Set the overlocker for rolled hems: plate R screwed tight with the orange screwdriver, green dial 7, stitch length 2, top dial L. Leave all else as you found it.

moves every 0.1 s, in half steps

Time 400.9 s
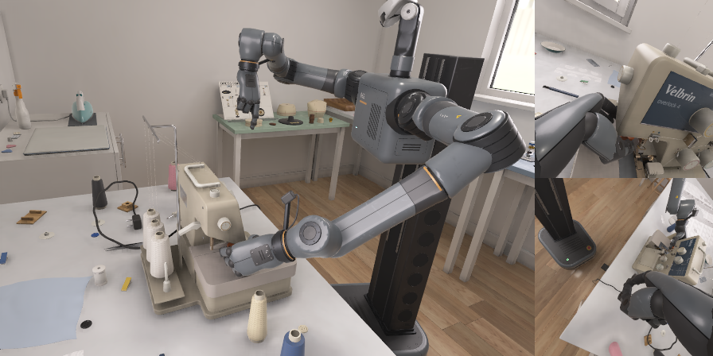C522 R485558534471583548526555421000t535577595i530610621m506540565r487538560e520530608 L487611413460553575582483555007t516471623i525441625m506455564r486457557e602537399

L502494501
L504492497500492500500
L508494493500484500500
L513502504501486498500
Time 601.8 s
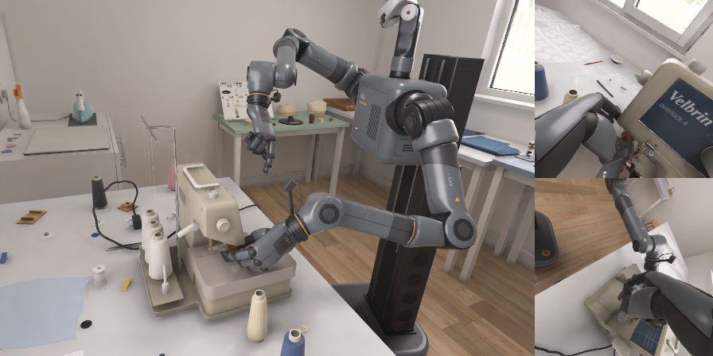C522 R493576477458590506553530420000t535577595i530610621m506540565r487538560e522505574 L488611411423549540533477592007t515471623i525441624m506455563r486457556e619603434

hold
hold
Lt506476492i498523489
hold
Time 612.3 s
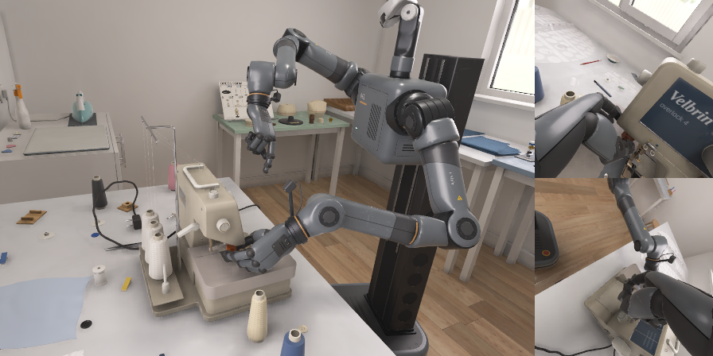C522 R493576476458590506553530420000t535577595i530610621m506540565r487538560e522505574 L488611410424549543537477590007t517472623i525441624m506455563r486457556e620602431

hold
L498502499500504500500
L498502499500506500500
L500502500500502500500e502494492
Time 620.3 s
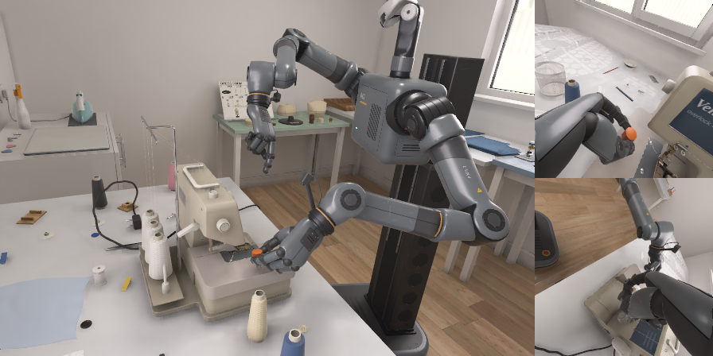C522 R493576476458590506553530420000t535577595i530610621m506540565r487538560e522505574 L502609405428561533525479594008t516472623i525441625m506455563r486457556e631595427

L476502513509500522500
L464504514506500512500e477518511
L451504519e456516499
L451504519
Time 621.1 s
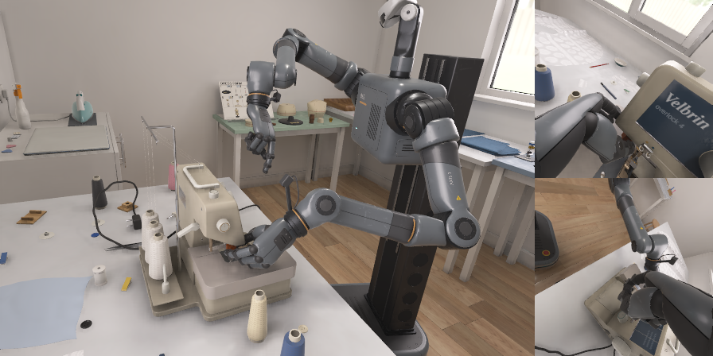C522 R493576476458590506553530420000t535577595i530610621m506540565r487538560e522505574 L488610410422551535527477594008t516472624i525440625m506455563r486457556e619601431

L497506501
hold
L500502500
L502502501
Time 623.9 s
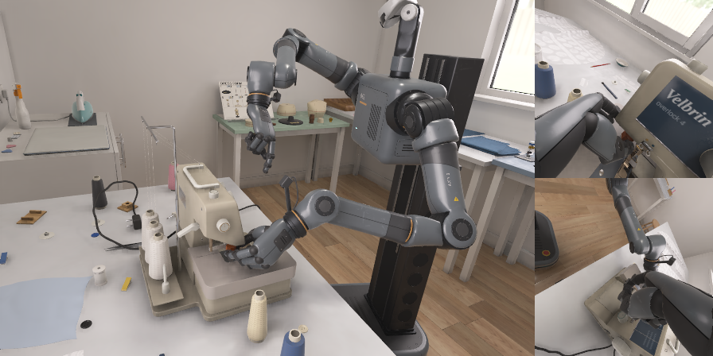C522 R493576477458590506553530420000t535577595i530610621m506540565r487538560e522505574 L487611411421551534526477594007t515471623i525441624m506455563r486457556e619603433

hold
hold
hold
hold
L500502500501502498500
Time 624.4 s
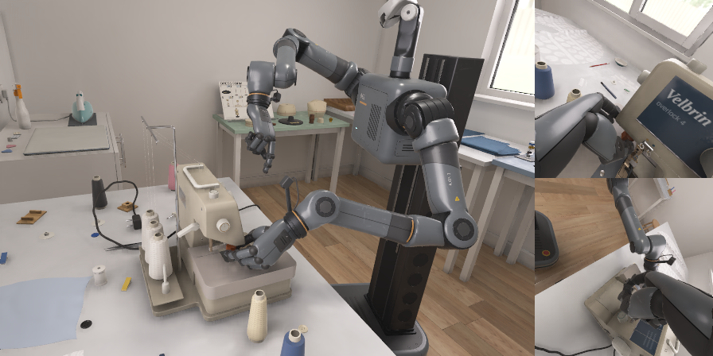C522 R493576476458590506553530420000t535577595i530610621m506540565r487538560e522505574 L487611411421551535527477594007t515471623i525441624m506455563r486457556e619602432

L499502497501504498500
L499502497500498500500
L500502500500492500500
L500502500500496500500
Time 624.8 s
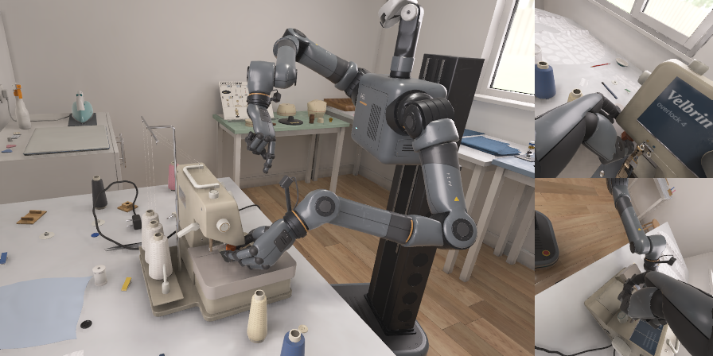C522 R493576477458590506553530420000t535577595i530610621m506540565r487538560e522505574 L487611411421551534525477594007t515471623i525441624m506455563r486457556e619603433

L499502497500502500500
hold
Lt506476492i498523489
L500502500
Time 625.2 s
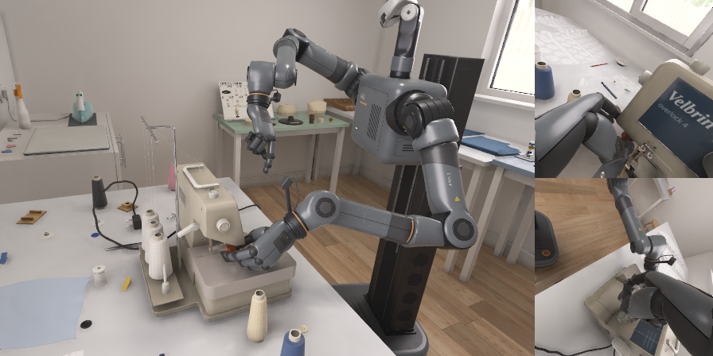C522 R493576476458590506553530420000t535577595i530610621m506540565r487538560e522505574 L487611410421551535526477594007t515471623i525441624m506455563r486457556e619602432

hold
hold
L499502502500504500500
L499502502500506500500
L501502503500498500500
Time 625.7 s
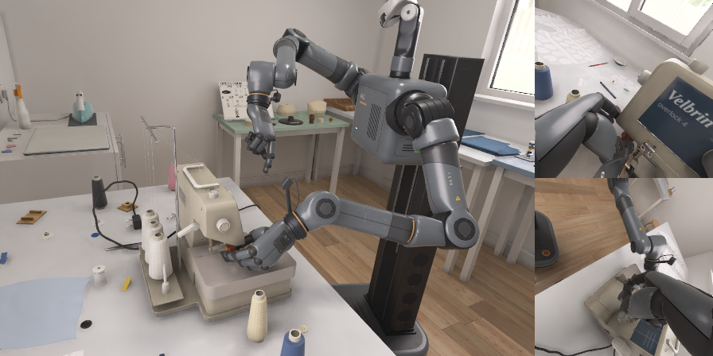C522 R493576476458590506553530420000t535577595i530610621m506540565r487538560e522505574 L487611410422551536528477593007t516471623i525441624m506455563r486457556e619602431

L500502504498490499500e495508511
L500502504500494500500
L499502502501502498500
L499502502501504498500
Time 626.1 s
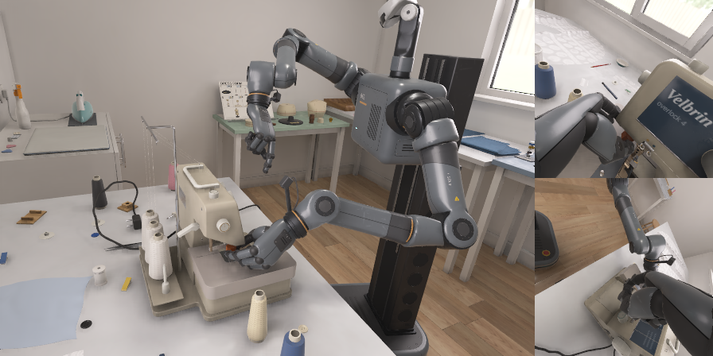C522 R493576477458590506553530420000t535577595i530610621m506540565r487538560e522505574 L488611411421551534525478594007t515471623i525441624m506455563r486457556e619602432

L499502502
hold
hold
hold
hold
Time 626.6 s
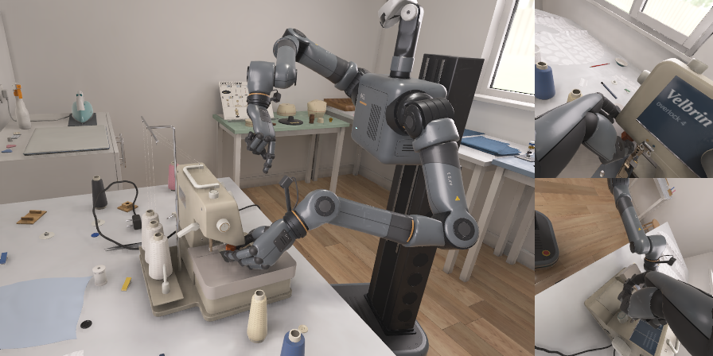C522 R493576476458590506553530420000t535577595i530610621m506540565r487538560e522505574 L487611411421551534526478594007t515471623i525441624m506455563r486457556e619602432

L501502503500496500500
L500502504500494500500
L500502504500500500500
L499502502500506500500t507476492
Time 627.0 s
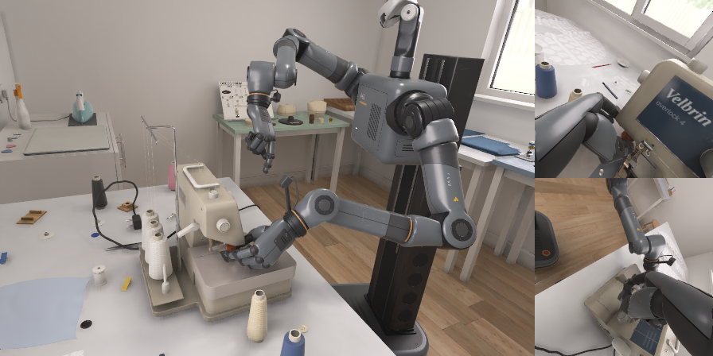C522 R493576476458590506553530420000t535577595i530610621m506540565r487538560e522505574 L488611411420551533525478594007t515471623i525441624m506455563r486457556e619603433

hold
hold
hold
hold
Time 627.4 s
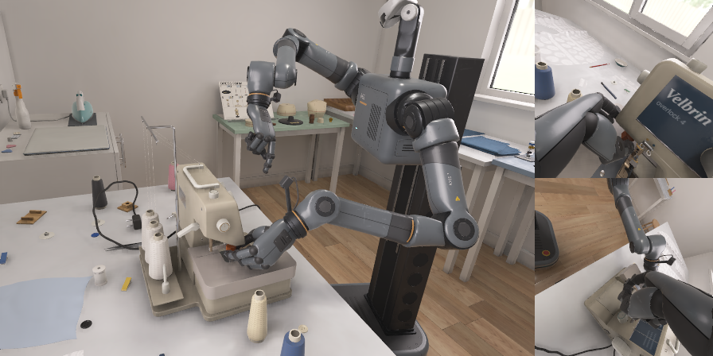C522 R493576476458590506553530420000t535577595i530610621m506540565r487538560e522505574 L487611411421551534526478594007t516471623i525441624m506455563r486457556e619602432

hold
L501502503503496499500
L500502504503494499500
L500502504500498500500
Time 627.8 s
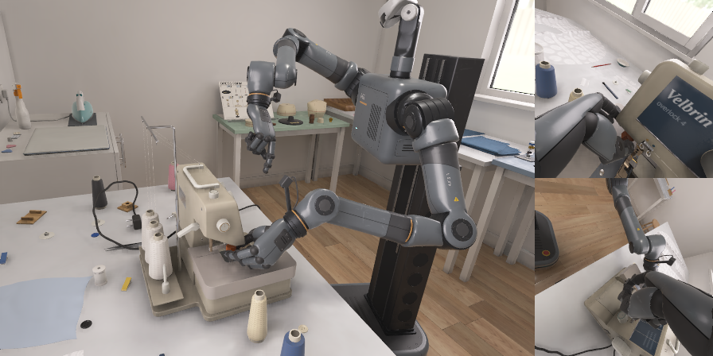C522 R493576476458590506553530420000t535577595i530610621m506540565r487538560e522505574 L488611411420551532524477594007t516471623i525441624m506455563r486457556e619603433

L498502504500504500500
L499502502500506500500
hold
hold
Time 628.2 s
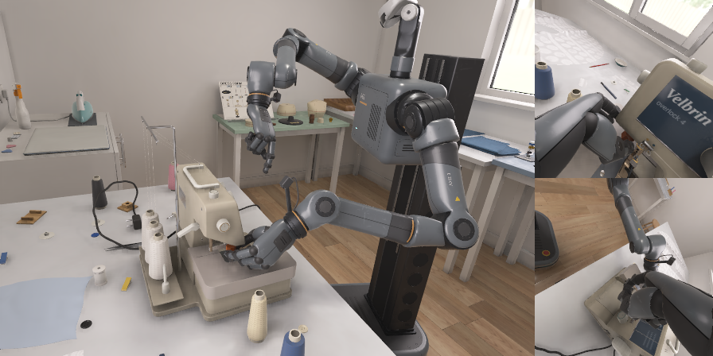C522 R493576476458590506553530421000t535577595i530610621m506540565r487538560e522505574 L488611411421551534527478594007t516471623i525441624m506455563r486457556e619602432

hold
hold
L500502504501496498500
L500502504501494498500
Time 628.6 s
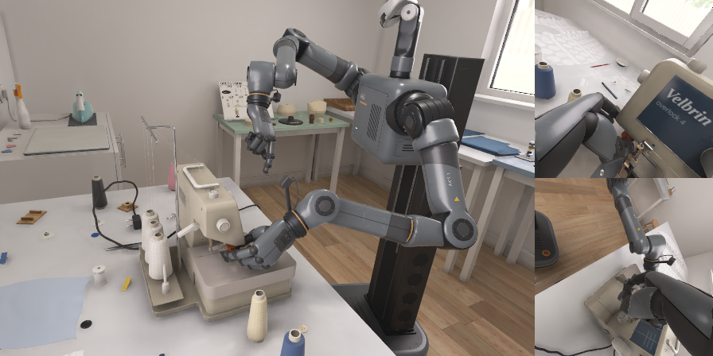C522 R493576476458590506553530421000t535577595i530610621m506540565r487538560e522505574 L488611411421551533525478594007t516471623i525441624m506455563r486457556e619603432

L500502504500498500500
L498502504502504501500
hold
L501502503501504498500
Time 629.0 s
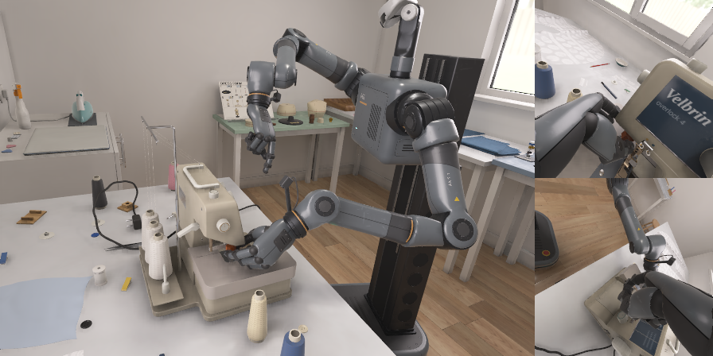C522 R493576476458590506553530421000t535577595i530610621m506540565r487538560e522505574 L487611411421551534526478594007t515471623i525441624m506455563r486457556e619603432

hold
hold
Lt508476492
hold
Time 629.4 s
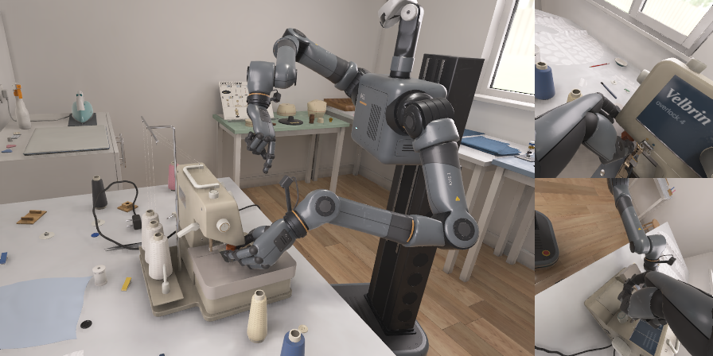C522 R493576476458590506553530421000t535577595i530610621m506540565r487538560e522505574 L488611411421551534527478594007t516471623i525441624m506455563r486457556e619602432

hold
L496502498508502493500
L495502496512506488500
L497502496509506491500
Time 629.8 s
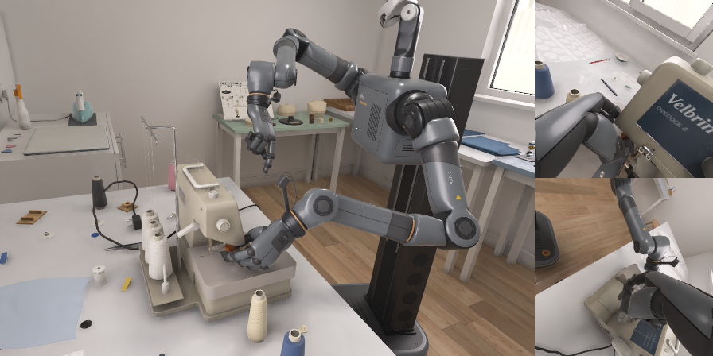C522 R493576476458590506553530420000t535577595i530610621m506540565r487538560e522505574 L487611410425553539528472592007t516471623i525441624m506455563r486457556e618600429

L498502499504502495500
hold
hold
hold
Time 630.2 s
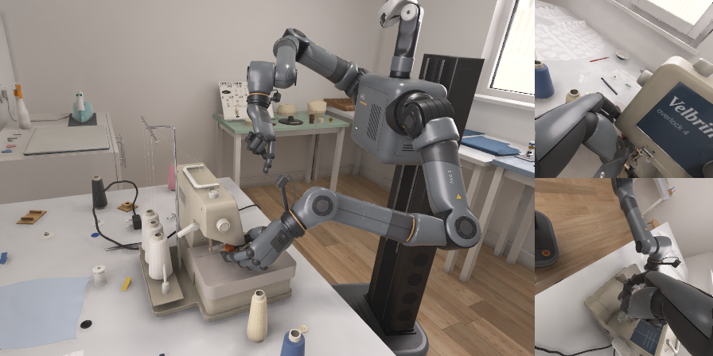C522 R493576476458590506553530420000t535577595i530610621m506540565r487538560e522505574 L487611410425554540528470591007t517471623i525441624m506455563r486457556e617599428

L501502503500498500500
L501502503500496500500
L501504503500500500500
L499504502
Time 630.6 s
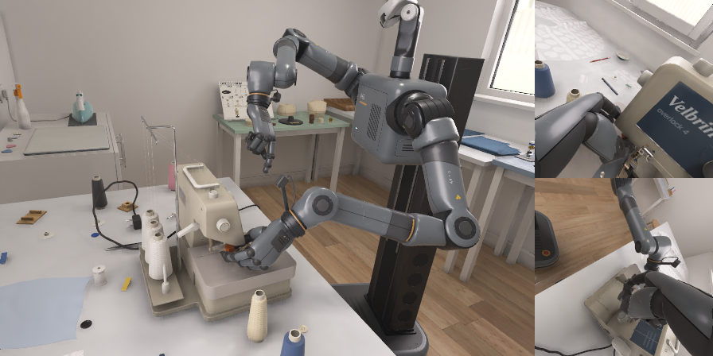C522 R493576476458590506553530420000t535577595i530610621m506540565r487538560e522505574 L487611410425553539527471592007t517471623i525441624m506455563r486457556e617600428

hold
hold
hold
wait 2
L499504502501504498500
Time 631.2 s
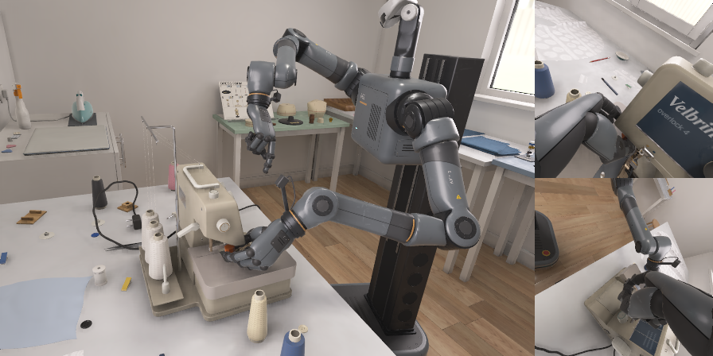C522 R493576476458590506553530420000t535577595i530610621m506540565r487538560e522505574 L487611410425553539527471592007t517471623i525441624m506455563r486457556e617600428

L499502502501508498500
L499502502500508500500
L500502500500506500500
hold
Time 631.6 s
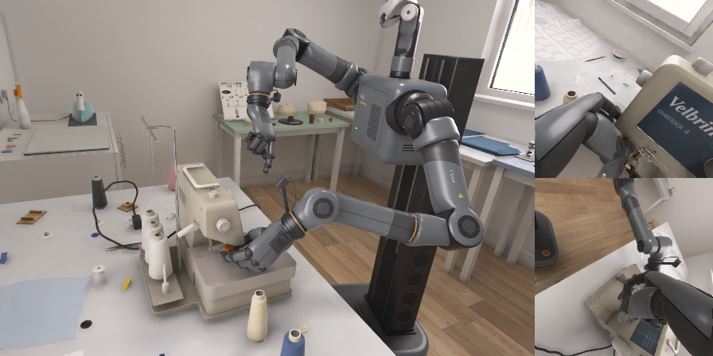C522 R493576476458590506553530421000t535577595i530610621m506540565r487538560e522505574 L487611410427554543532471590007t517471623i525441624m506455563r486457556e618598426

hold
hold
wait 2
L499504502500504500500
L500502500500508500500
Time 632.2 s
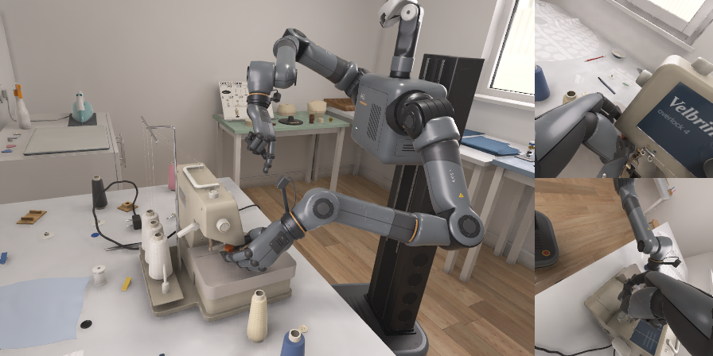C522 R493576476458590506553530420000t535577595i530610621m506540565r487538560e522505574 L487611410428554544533471590007t517471623i525441624m506455563r486457556e618598426

L500502500500510500500t505476492
L498502499500510500500
hold
hold
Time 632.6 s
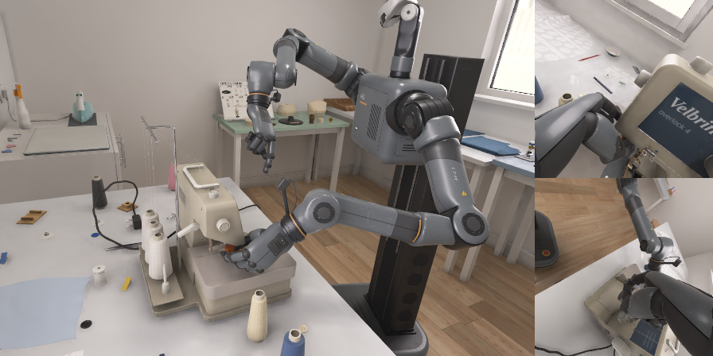C522 R493576476458590506553530420000t535577595i530610621m506540565r487538560e522505574 L487611410431554548538471588007t517471623i525441624m506455563r486457556e618596423

hold
hold
hold
L500504500501508498500
L498504499501514498500e502476477
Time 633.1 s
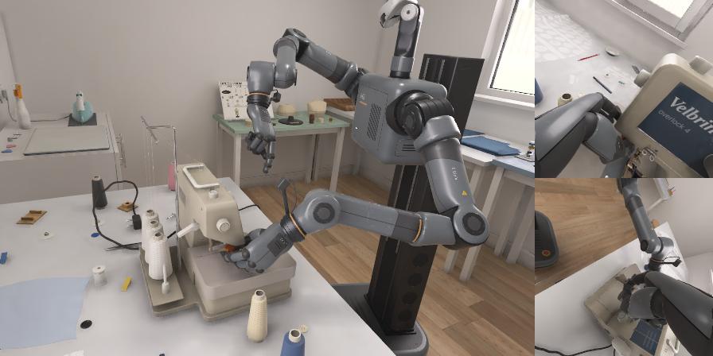C522 R493576477458590506553530420000t535577595i530610621m506540565r487538560e522505574 L487611410432554550540471587007t516471623i525441624m506455563r486457556e618595423

L498504499500516500500
L498504499500516500500
hold
hold
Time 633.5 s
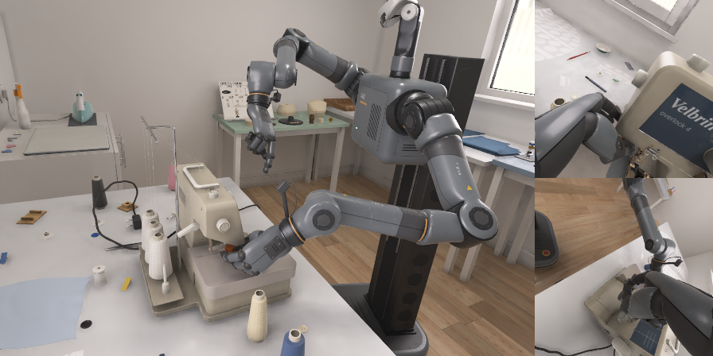C522 R494576476458590506553530420000t535577595i530610621m506540565r487538560e522505574 L487611410437554556549471582007t517471623i525441624m506455563r486457556e618590418

hold
hold
hold
L500504500500508500500
L498504499500514500500
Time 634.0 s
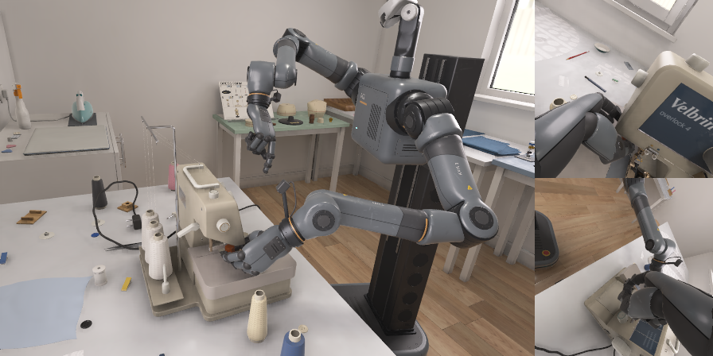C522 R494576476458590506553530420000t535577595i530610621m506540565r487538560e522505574 L487611410438553558550471581007t517471623i525441624m506455563r486457556e618590418

L498504499501516498500
L498504499501516498500
L500504500500510500500
hold
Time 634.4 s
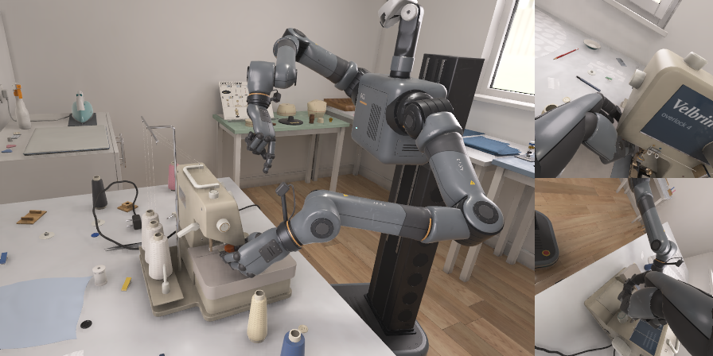C522 R493576476458590506553530420000t535577595i530610621m506540565r487538560e522505574 L486611410444553564558471576007t517471623i525441624m506455563r486457556e618586414

hold
hold
hold
hold
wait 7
